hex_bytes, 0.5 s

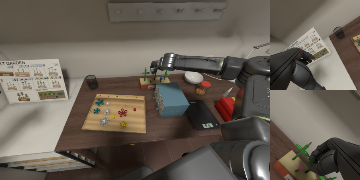R 123 391 550, -5 97 23, -22 -23 95, 6, tips 12 30 104, 20 48 106, 5 49 106, -8 36 48, -18 34 45. L -458 242 180, 0 100 0, 36 0 -93, 81, tips 13 10 103, 18 -89 104, 3 -90 105, -11 -90 102, -24 -88 86. Base. Head -21 46. Camera 595, 0 72 70, 100 0 0

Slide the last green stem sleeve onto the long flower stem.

5A5B016C76CE7A6938FFF800800800800800800800800800800800800800800800800800800800800800000800800800800800800800800800800800800800800800800800800800800
